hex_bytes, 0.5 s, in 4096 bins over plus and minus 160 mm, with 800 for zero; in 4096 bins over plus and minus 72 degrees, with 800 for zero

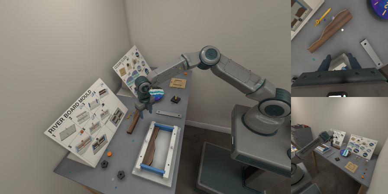R -52 613 532, -1 100 -1, 81 1 59, 56. Base. Camera 704, -6 66 75, 100 9 0

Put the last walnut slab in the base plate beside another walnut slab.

AA46F080180280BBC47E0800800800
